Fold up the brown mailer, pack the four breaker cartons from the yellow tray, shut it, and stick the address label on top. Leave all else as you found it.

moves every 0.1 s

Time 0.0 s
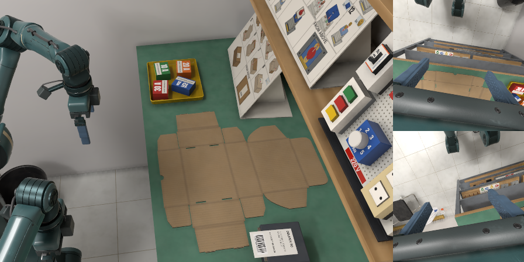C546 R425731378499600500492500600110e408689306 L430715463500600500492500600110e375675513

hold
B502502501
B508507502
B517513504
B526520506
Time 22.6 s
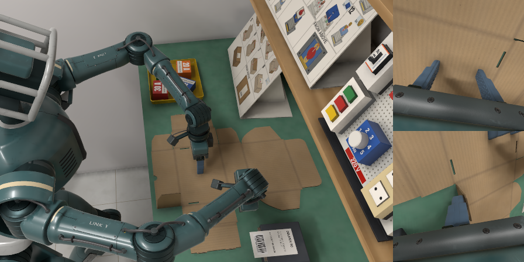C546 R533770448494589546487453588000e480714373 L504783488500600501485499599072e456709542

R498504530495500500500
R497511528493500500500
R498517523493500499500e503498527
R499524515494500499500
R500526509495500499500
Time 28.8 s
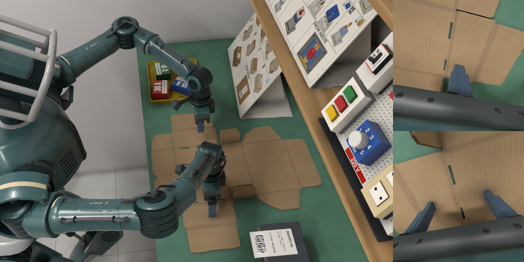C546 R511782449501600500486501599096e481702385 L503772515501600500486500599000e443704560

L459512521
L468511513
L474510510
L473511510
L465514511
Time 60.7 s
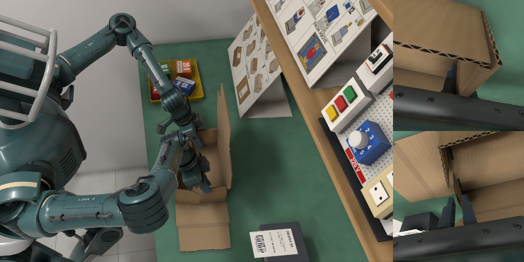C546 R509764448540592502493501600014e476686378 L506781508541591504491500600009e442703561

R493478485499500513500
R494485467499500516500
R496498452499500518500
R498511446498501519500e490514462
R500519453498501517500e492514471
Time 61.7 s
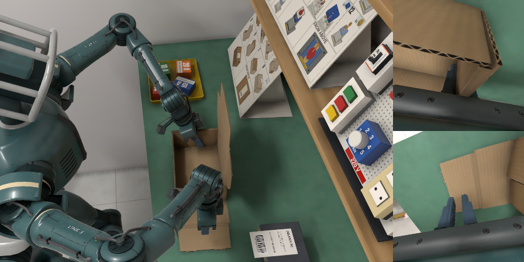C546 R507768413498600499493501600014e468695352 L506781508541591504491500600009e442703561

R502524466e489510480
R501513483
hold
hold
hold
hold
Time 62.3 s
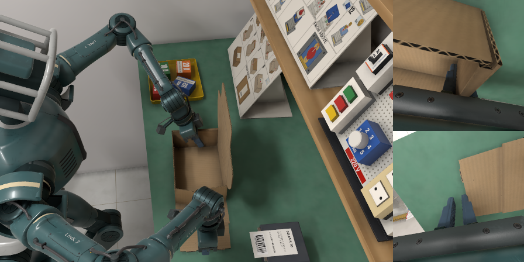C546 R507774404498600499493501600014e465698347 L506781508541591504491500600009e442703561

R502501501
R503501501
hold
hold
R501503500
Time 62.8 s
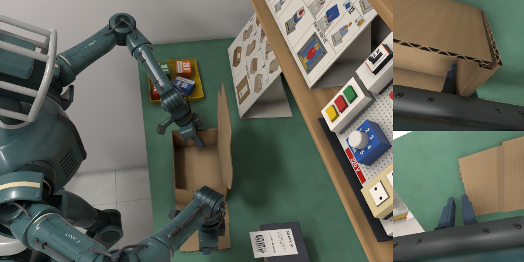C546 R508774404498600499493501600014e465698347 L506781508541591504491500600009e442703561

R500509496500500499500
R500516492501500498500
R500519493
R501517497
R501514500
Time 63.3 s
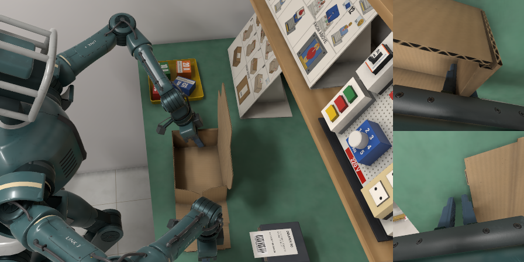C546 R507781401500600500493500600014e465701345 L506781508541591504491500600009e442703561

R501511502
R500506509
R500503515
R500503514
hold
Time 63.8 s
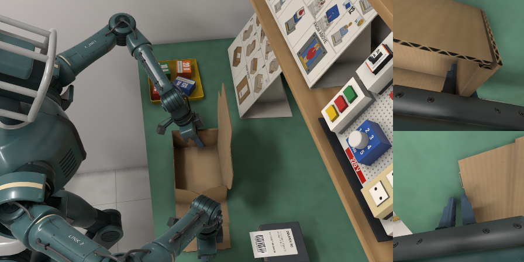C546 R507783404500600498493502600012e467702348 L506781508541591504491500600009e442703561

hold
R500499505
R500496503
R500491504
R500487505
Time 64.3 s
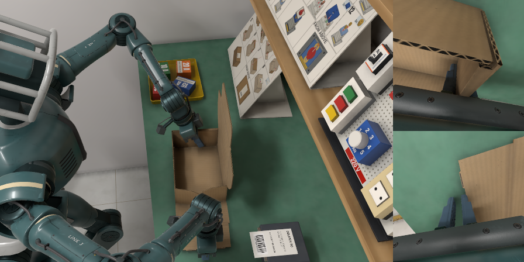C546 R507780404500600498493502600013e466701347 L506781508541591504491500600009e442703561

R500483508e499491502
R500480511e499488503
R500476517
R499474523
R499480529
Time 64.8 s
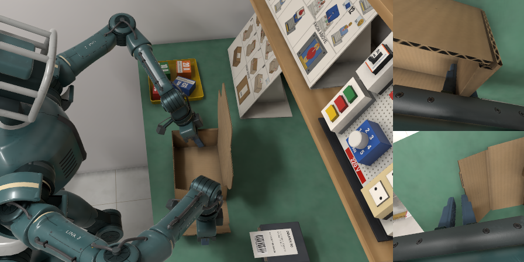C546 R507769410500600499493501600013e467696350 L506781508541591504491500600009e442703561

R499490532
R499499532
R499503527
R499503517 L500512501
hold
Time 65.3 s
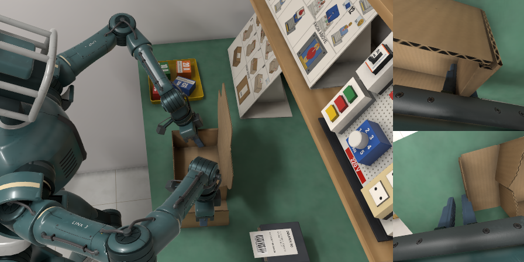C546 R506767422500600499493501600014e471694358 L506781508541591504491500600009e442703561

R501501502
hold
R501499502500500500540e499496501
R501490505500500500540e499492503
R501481511500500500540e500489507
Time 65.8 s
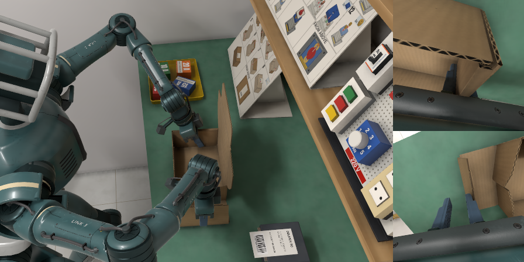C546 R506765423500600499493501600033e471693359 L506781508541591504491500600009e442703561

R500478518500500500540
R500480523500500500533
R500485528
R499490532
R499498535
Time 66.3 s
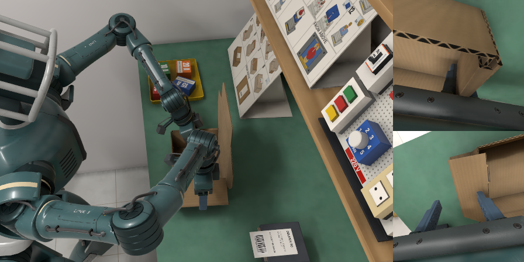C546 R505756437500600499493501600070e474688368 L506781508541591504491500600009e442703561

R499505535501500501500e509499530
R499512532
R499517526
R500521517
R500522508
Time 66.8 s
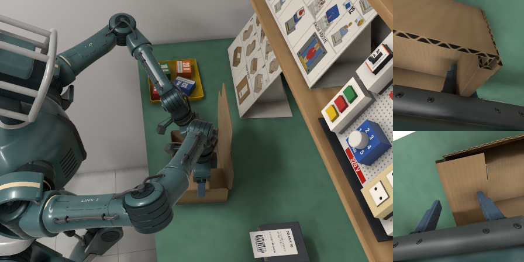C546 R504763450500600500493500600070e478690381 L506781508541591504491500600009e442703561

R501515503
hold
hold
hold
R511506506500500492460
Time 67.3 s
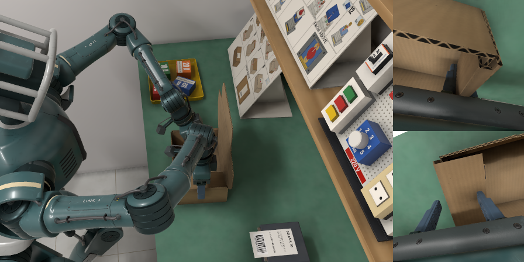C546 R504766450501600500493500600070e479692382 L506781508541591504491500600009e442703561

R520511511501501484460
R522517508501501480460
R519520500501500480460e499495504
R514522495501500479460
R507520494501500481490
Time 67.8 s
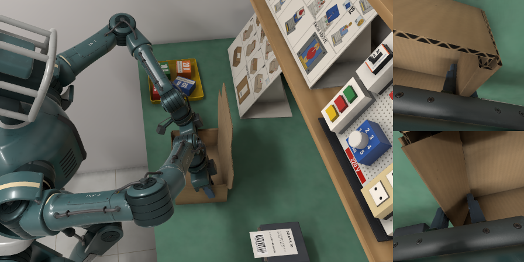C546 R513774451536593502494501600031e478690384 L506781508541591504491500600009e442703561

R502515496501500488476
R501512496
R501509496
R501507499
hold
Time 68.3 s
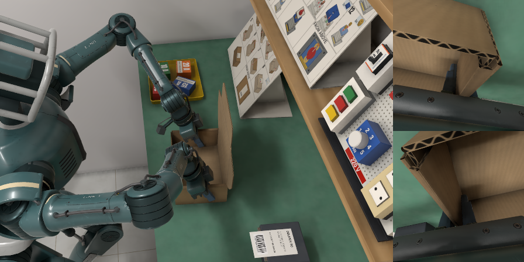C546 R513777449543590502493501600012e478690383 L506781508541591504491500600009e442703561

hold
hold
R501505504500500501496
hold
hold
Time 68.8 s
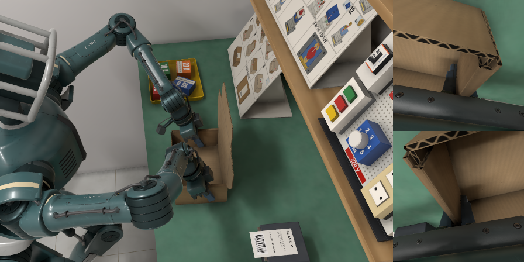C546 R513777449542591502493501600010e478691383 L506781508541591504491500600009e442703561

hold
hold
hold
hold
hold
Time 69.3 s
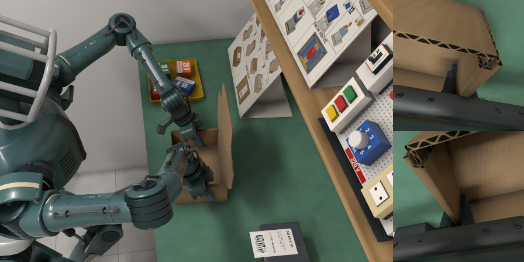C546 R513777449542591502493501600009e478691383 L506781508541591504491500600009e442703561

hold
hold
hold
hold
hold
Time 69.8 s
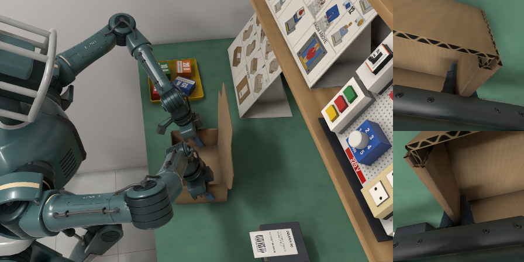C546 R513777449542591502493501600009e478691383 L506781508541591504491500600009e442703561

R501504503
R501504501
hold
R501504501
hold
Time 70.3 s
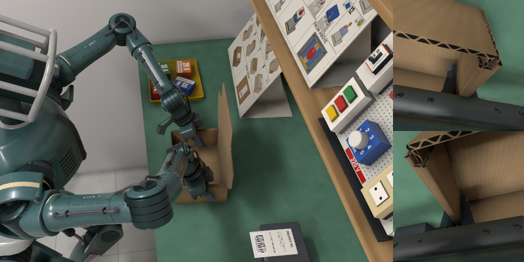C546 R513777449542591502493501600009e478691383 L506781508541591504491500600009e442703561

hold
R501509500
R501515499501501500496
R501524498500501501497
R501532497e505515506
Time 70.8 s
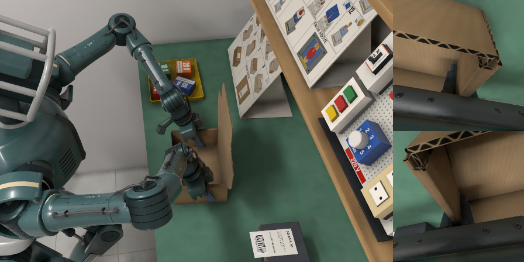C546 R513777449544590503493501600009e479691383 L506781508541591504491500600009e442703561

R501533497
R500530497
R500526497501501503508
hold
R501522497
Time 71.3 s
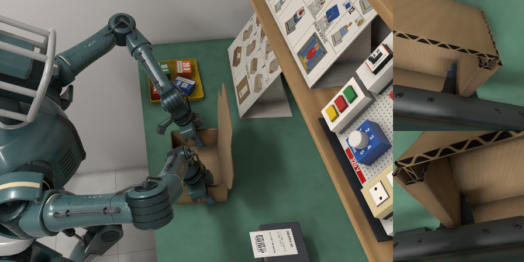C546 R513780449541591503493500600010e479692383 L506781508541591504491500600009e442704561

hold
hold
hold
R499506498500500500540 L497501500500500498540e497496502
R495490500500499501540 L493488500500500499540
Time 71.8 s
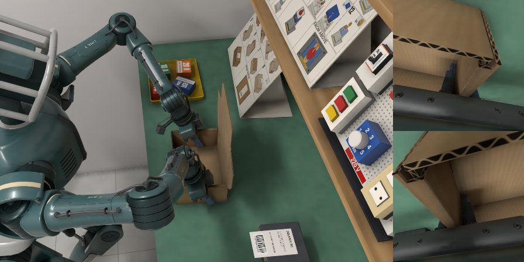C546 R513780449540592503493500600013e479692383 L506781508541591504491500600013e442703561

R489471500500499504540 L487468500500500503540
R484454499500499507540 L484451501500500508540
R481451494500499510540e487476482 L483449508499500511540
R483456489502499511540e486481476 L484455519499500511540
R490466476508500509540e484493457 L488467536499500508539
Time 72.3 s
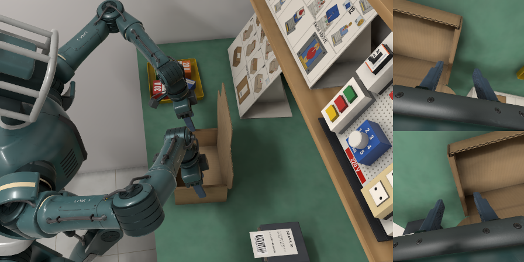C546 R504759445526597505491497600062e474683375 L498758513527596503491500600062e434693565

R497477463513500507540e479506439 L491480548500500505500
R503483456516500506540 L488492554500501503500
R506481459516499504534 L482498554500501502500
R510471473512499504500 L476503551500501501500e456513523
R513460486508499504500 L472506549
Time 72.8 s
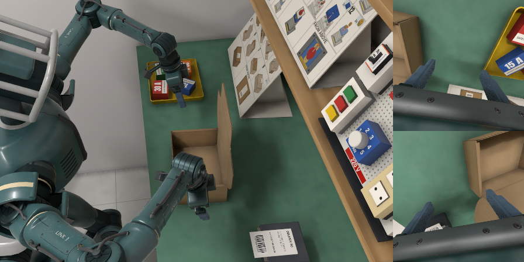C546 R507746427517594530491471595107e461689346 L488755540523597502492500600088e414697577

R516453495505499504500 L470509549501502500500
R516452498504499503500e499488506 L470510549
R516452499504500503500e501486510 L472513548
R514455500504500503500e503488511 L473518546500501500500
R509473500503499502500e503493508 L474525544500502500500
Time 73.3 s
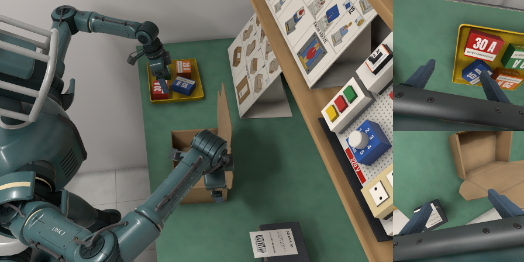C546 R515721426511592538492463593110e461684349 L473762565523597501495500600088e390709584

R503490501e501497503 L476527539
L485519525
R500501500 L495507509
hold
hold
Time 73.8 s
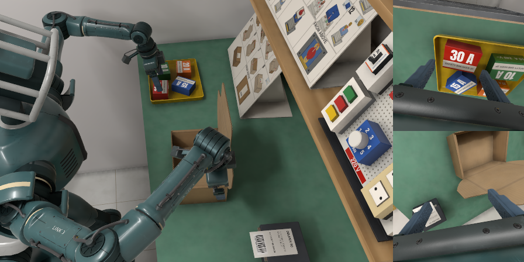C546 R515720427511592538492463592110e461683349 L467768573523597501496500600088e381715584

hold
hold
R500501499
R499501499 L500499500
hold
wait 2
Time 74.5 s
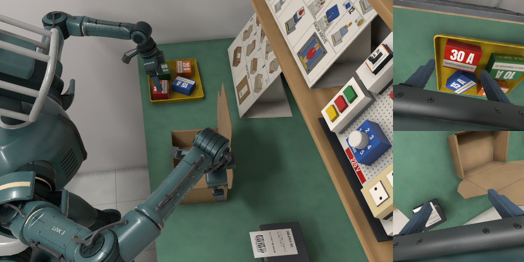C546 R515721426511592538492463592110e461683349 L467768573523597501496500600088e381715584

L497510502500501501506
L495520503500501502500
L496525503
L498523501500500501500
L499515500
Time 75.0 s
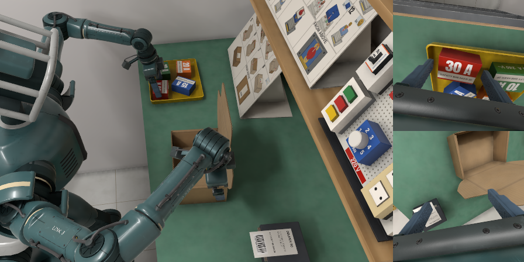C546 R515721426511592538492463592110e461683349 L466777574521598501497500600094e380716584

L500505500
hold
hold
R500500500 L500500500500500500479
hold
hold
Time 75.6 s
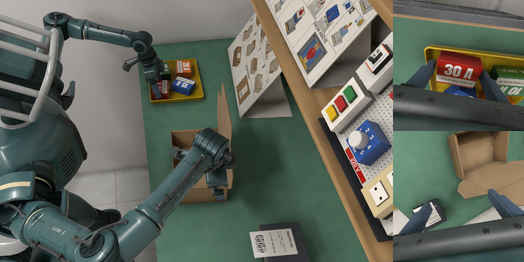C546 R515721426511592538492463592110e461683349 L466778574521598501497500600081e381716584

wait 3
L500500500500500500497
L500500500500500500497
L500499500
L500496500
L501483499
L502464497
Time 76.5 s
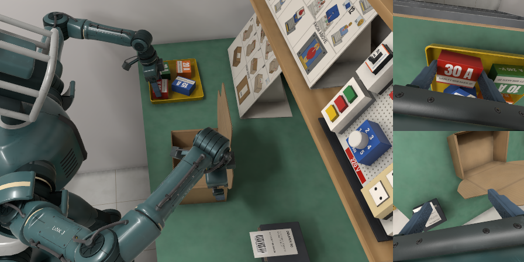C546 R515721426511592538492463592110e461683349 L466775574521598501497500600076e380715584

L505452491
L510453483
L518464473500499500500
L525481463e535476498
L529492456e543474495
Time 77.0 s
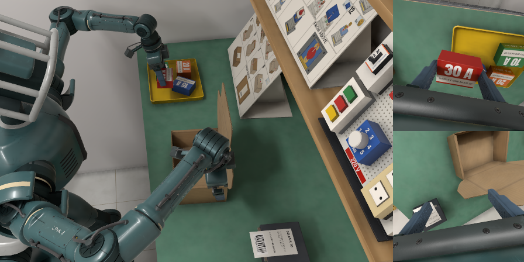C546 R515721426511592538492463592110e461683349 L473756563521598501496500600076e390709584

L530495454
L530496453500499501500
L530496454
L529496454e544480482
L528497453e544482478
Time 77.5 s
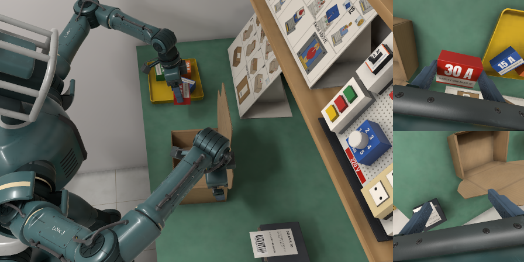C546 R515721426511592538492463592110e461683349 L489754539520598502494499600076e414697577

L524497451499499499500e541484476
L519499448
L515499448
L513500447500500500500
L513500447500499500500e534490466
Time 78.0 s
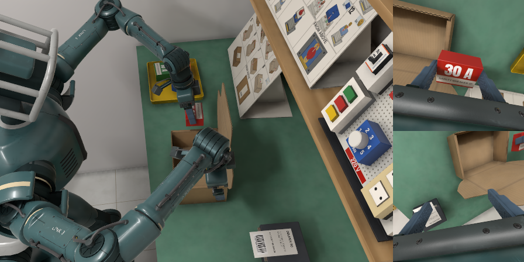C546 R515721426511592538492463592110e461683349 L500753512520598502493499600076e435691563

L513501446e533490463
L513500447e530493462
L512500447e529497460
L513501446500499500500e527499457
L513501446e525500455
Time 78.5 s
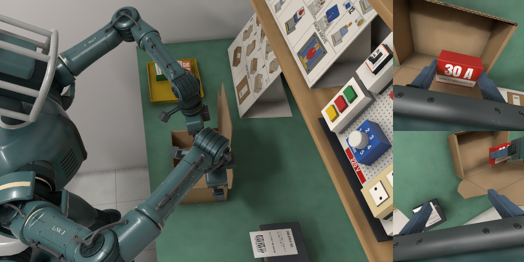C546 R515721426511592538492463592110e461683349 L507753484520598502492499600076e451688542

L512509453e521505459
L510524462e518512466
L508540476e514519477
L505550489
L503548499
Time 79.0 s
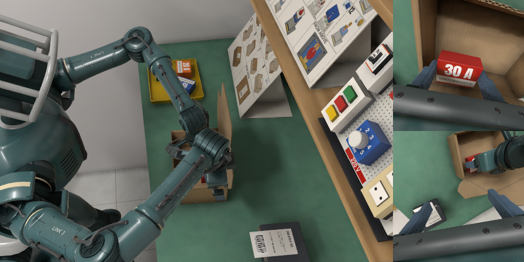C546 R515721426511592538492463592110e461683349 L512768467520598503491499600076e460695526

L501538501
L501523501
L500510500
L500504501
hold
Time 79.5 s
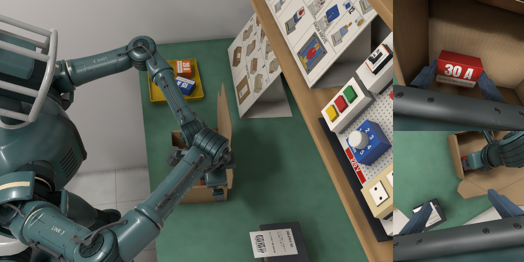C546 R515721426511592538492463592110e461683349 L512778467521598503492499600076e462701526

hold
L500500500
hold
hold
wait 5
L500500500500500500510
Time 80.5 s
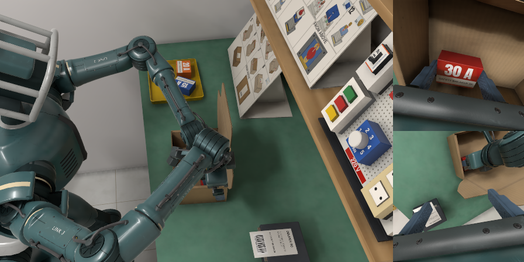C546 R515721426511592538492463592110e461683349 L512778467521598503492499600075e462701526

hold
hold
hold
hold
L500499501
L500493501
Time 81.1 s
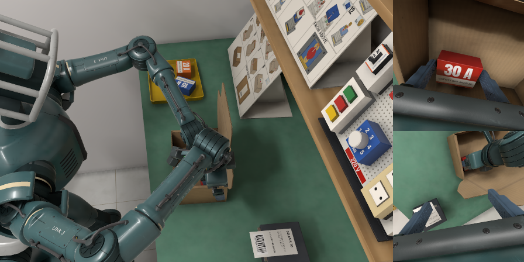C546 R515721426511592538492463592110e461683349 L512778467521598503492499600085e462701526

L499473501
L496454503500499500500
L493450512500497500500
L491458525500494500500e484475523
L489476541500490500500e481482533
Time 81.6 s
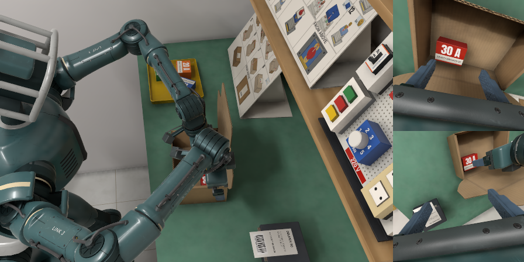C546 R515721426511592538492463592110e461684349 L509758472521598503487500599085e457691532

L487490552500487500500e478490540
L486498558500485501500e476496542
L486500558500485501500e474499540
L487499558500484500500e472500538
L487499557500485500500e470501535
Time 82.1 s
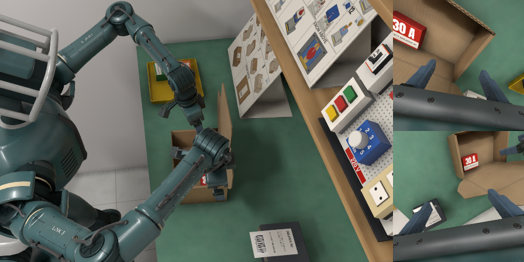C546 R515721426510592538492463592110e461683349 L501756504519598508459500591085e444688553

L487499557500485500500
L487499556500485501500
L487499557501485501500
L488501557501485500500e468506525
L490503558500485500500e469507522
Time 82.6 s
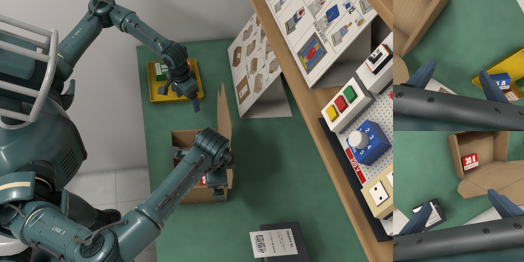C546 R515721426511592538492463592110e461684349 L494756534516598513437500577085e427691569

L493504558500484500500
L494506558500484500500
L494507558501485500500
L494509558501485500500
L494514556500485500500e484509508
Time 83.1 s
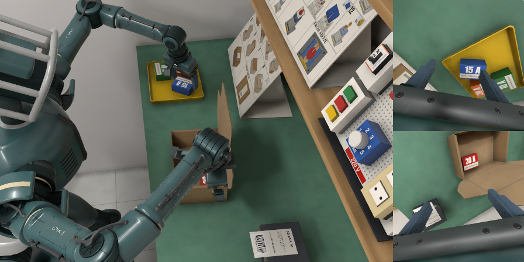C546 R515721426511592538492463592110e461683349 L491759565512598517418500557085e414698578

L495523552500485500500
L496527543500487500500
L497520526501491500500
hold
hold
